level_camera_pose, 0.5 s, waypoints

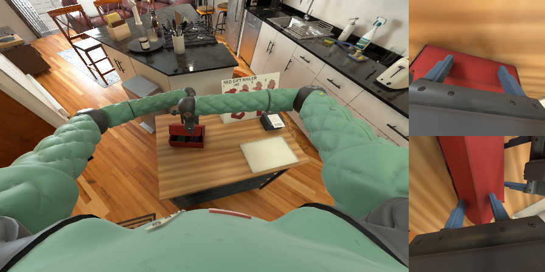R -73 625 494, 1 98 19, 3 -19 98, 48. L -98 730 611, -1 93 -37, 100 0 -2, 91. Base. Head -3 54. Camera 777, 0 82 57, 100 0 0
R482656373501598519503481598048 L476683403499593463600500498091 B500500500 E500500

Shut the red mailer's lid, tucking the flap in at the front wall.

R482669373501596526503474596068 L476682403499593463600500498091 E501499
